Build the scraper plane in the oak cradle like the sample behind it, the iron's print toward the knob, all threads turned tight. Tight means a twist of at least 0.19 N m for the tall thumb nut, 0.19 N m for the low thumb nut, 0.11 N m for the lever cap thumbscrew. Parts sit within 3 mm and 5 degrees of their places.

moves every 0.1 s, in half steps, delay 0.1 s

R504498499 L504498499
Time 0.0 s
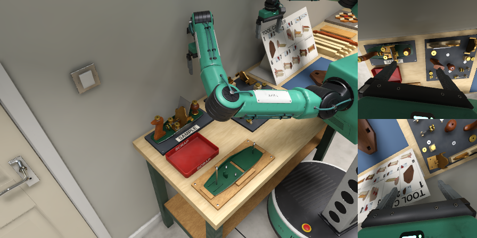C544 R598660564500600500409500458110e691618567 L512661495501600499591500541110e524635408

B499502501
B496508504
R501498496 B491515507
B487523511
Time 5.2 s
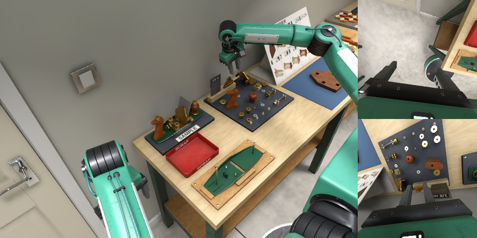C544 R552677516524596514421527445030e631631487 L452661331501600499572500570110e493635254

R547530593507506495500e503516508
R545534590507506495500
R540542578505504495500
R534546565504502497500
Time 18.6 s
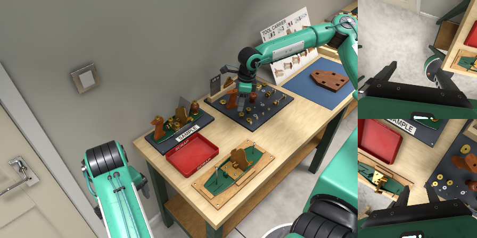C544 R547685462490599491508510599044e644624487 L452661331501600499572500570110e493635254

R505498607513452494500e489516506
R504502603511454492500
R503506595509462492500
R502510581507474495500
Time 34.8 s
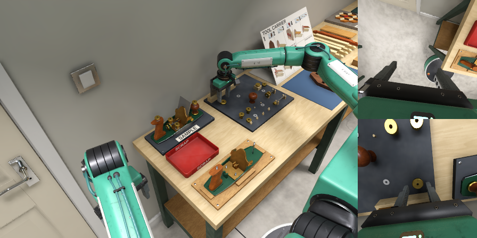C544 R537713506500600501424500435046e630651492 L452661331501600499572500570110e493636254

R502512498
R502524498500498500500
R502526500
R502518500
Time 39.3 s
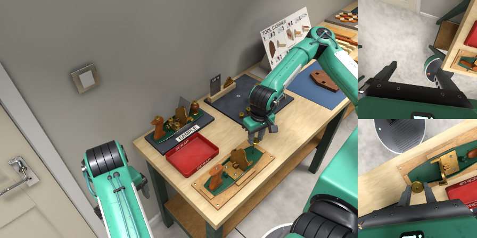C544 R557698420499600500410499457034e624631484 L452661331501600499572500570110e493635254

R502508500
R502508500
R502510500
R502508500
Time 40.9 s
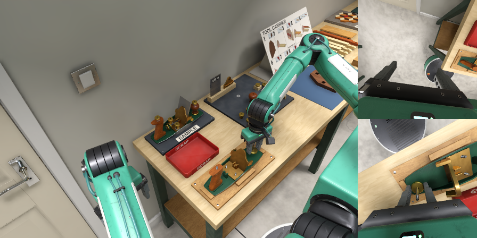C544 R557715420499600500410499456034e621639486 L452661332501600499572500570110e493635254

R502516500
R502506500
hold
hold
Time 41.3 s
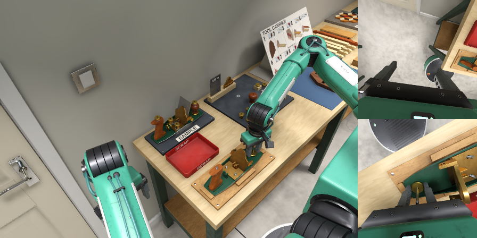C544 R557717420499600501410499457034e620640485 L452661331501600499572500570110e493635254

R502500500500500500510
R502500500500500500507
hold
hold
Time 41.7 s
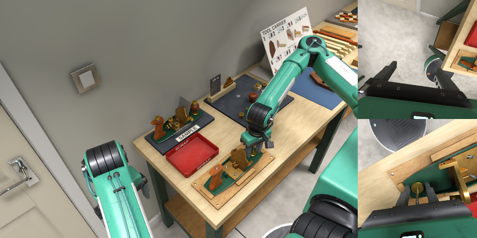C544 R557717419499600501410500456041e620640485 L452661332501600499572500570110e493635254

R504492499
R504478499
R502456500
R502434502
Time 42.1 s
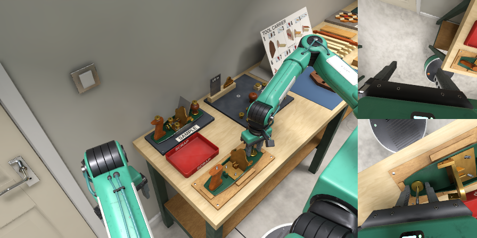C544 R557712419499600501410500456041e621638485 L452661332501600499572500570110e493635254

R502418502500500500487e520458496
R505410505500502500500e521454492
R509420517e530464499
R517444536500502500500e542482509
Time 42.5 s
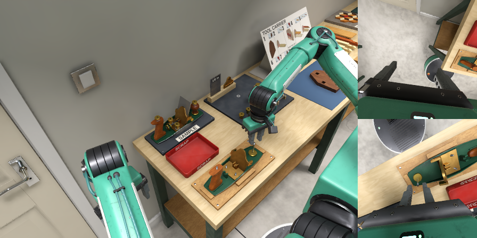C544 R557696420499600501410499457028e624631484 L452661331501600499572500570110e493635254

R523470559e556500520
R531494580500502500500e570516528
R537508595500504500500e581526530
R540514598e582528526
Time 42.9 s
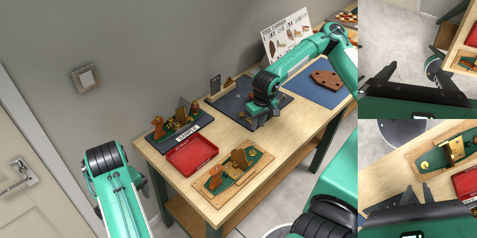C544 R562692435499600501409499459028e637630488 L452661332501600499572500570110e493635254

R540514598500502500500
R538514599500504500500
R538514599
R538514599502502500500
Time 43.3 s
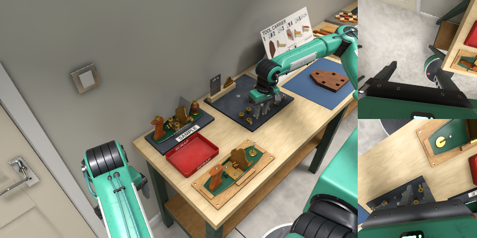C544 R570695457499600500408499461028e655637493 L453661331501600500572500570110e493635254

R540514598502504500500e562520503
R540514598500504500500e557518500
R538514597e549520499
R535516595500502500500
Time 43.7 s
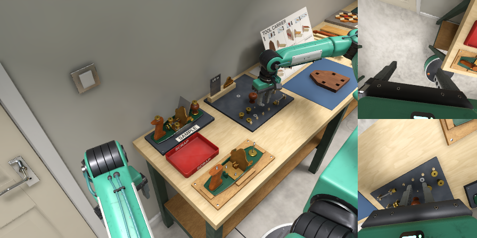C544 R578698479500600500407499463028e670642494 L453661331501600500572500570110e493635254

R531524584502504500500
R526540564
R518550542
R509550519
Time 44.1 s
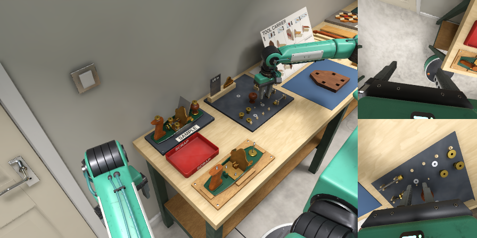C544 R584705495500600500406500465028e678647494 L453661332501600499572500570110e493635254

R503538508
R502524502
R502512500
R502504498
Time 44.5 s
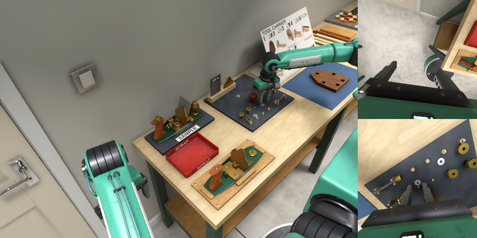C544 R584713497500600501406500465028e678651495 L453661332501600499572500570110e493635254

hold
hold
hold
R500512500
R500526500e492502501
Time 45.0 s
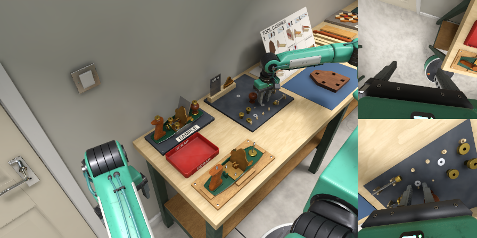C544 R584714497500600501406500465028e678651495 L453661332501600499572500570110e493635254

R500528500
R502520500
hold
hold
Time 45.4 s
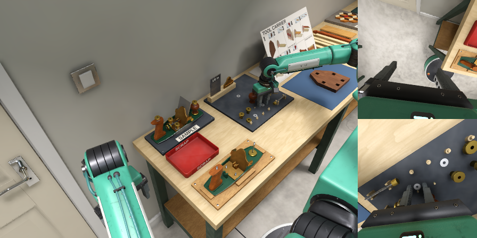C544 R584719497500600501406500465028e677652495 L453661332501600499572500570110e493635254

R502500500500502502472
hold
R502500500500500500500
hold
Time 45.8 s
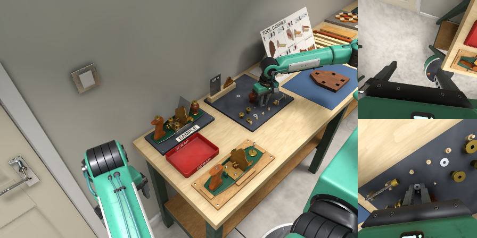C544 R584719497499600501406500465017e678653495 L453661332501600499572500570110e493635254

R502500498
hold
hold
R502486500
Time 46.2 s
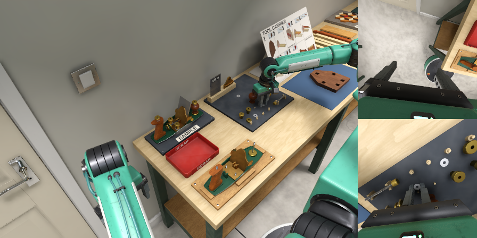C544 R584719497500600501406500465017e678653495 L453661332501600499572500570110e493635254

R502470498
R498452488
R489442473
R476440445500498500500
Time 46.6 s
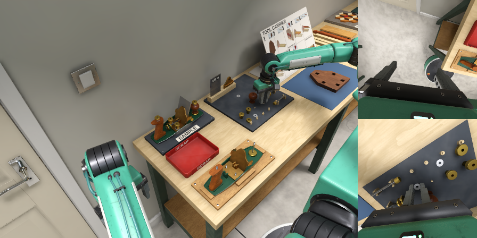C544 R584712495499600501406500465017e678651495 L453661332501600499572500570110e493635254

R464448421
R457458408500498500500e445468502
R456466404e437466499
R456472402498498500500e433472498
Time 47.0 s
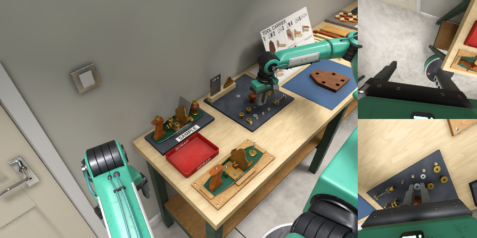C544 R575701478499600501407500464017e670645495 L452661332501600499572500570110e493635254

R456476402498496500500e426474495
R454478403e421474492
R454480403500498500500e416474487
R454480401500498500500e414476483
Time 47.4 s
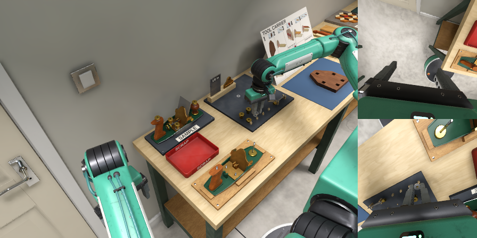C544 R565697457500600501407500462017e654638493 L453661332501600499572500570110e493635254

R456480400498496500500e413476477
R456480402e413472471
R454480403
R454482403500498502500
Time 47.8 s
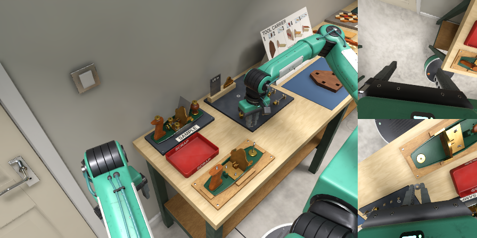C544 R555692435500600500408500460017e635632488 L452661331501600499572500570110e493635254

R456484402500496502500
R456490400
R454500403498498500500e411488445
R455518407498498500500e414496442
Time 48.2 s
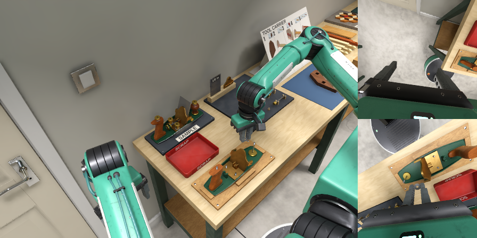C544 R544690413500600500409500459017e615628478 L452661331501600499572500570110e493635254

R460536412500498500500
R469556430500498502500
R482568455
R492568477
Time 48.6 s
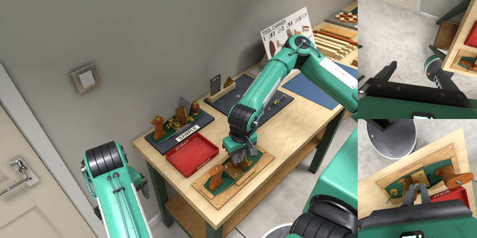C544 R535702395500600501410500457017e595631465 L452661331501600499572500570110e493635254

R499556492
R502538500
R504520499
R504508499
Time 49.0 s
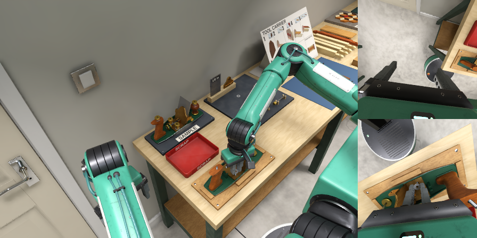C544 R535711394499600500410499457017e593635465 L452661332501600499572500570110e493635254

hold
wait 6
R502502502
R502506502
R502512500
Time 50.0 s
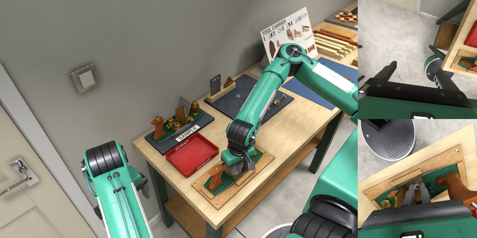C544 R535712394499600500410499457017e593636465 L452661331501600499572500570110e493635254

R504516499
R504516499
R502512500
R502506500
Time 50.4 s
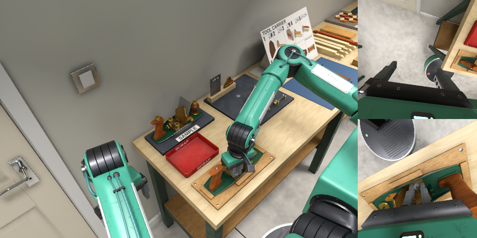C544 R535715394499600500410499457017e592638465 L452661331501600499572500570110e493635254

hold
hold
R504500499498500500510
hold
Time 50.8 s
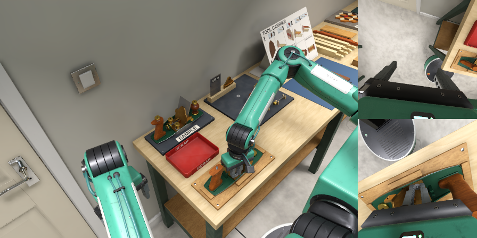C544 R535716394499600500410499457018e592639466 L452661331501600499572500570110e493635254

hold
hold
R502494502
R502480502
R502458500500500500500e505476495
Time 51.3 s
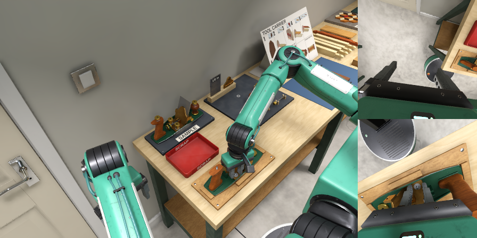C544 R535716394499600499410499457027e592639466 L452661331501600499572500570110e493635254

R502438500500498500500e509464494
R503424504500496500500
R506418511500492500500
R509428527500486500509
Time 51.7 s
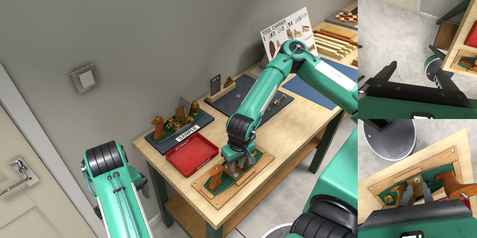C544 R535704394500600499410499456027e595632465 L452661331501600499572500570110e493635254

R515452548500480500500
R521474571500474500500
R526492591500468500500
R528502601500466500500e564522553
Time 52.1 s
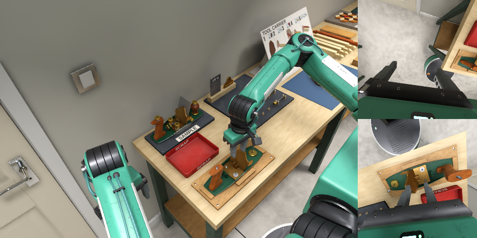C544 R537693404499600499418499443036e603629471 L452661331501600500572500570110e493635254

R529506603502466500500e566522549
R528506601502466500500e567524545
R528506601500466500500e566528541
R527504603500466500500e566528537
